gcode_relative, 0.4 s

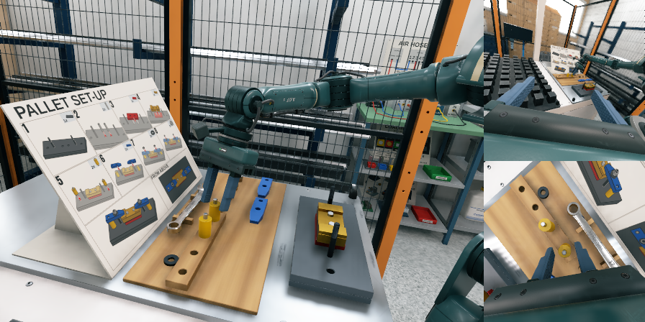R 519 -427 65, 30 13 -94, 42 -91 1, 40. L 439 278 287, 31 -95 -7, -95 -31 3, 110. Base. Camera 751 78 376, -46 -81 -37, -88 46 8

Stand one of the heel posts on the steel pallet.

T1 G91 G1 X0.7 Y-0.1 Z-14.7
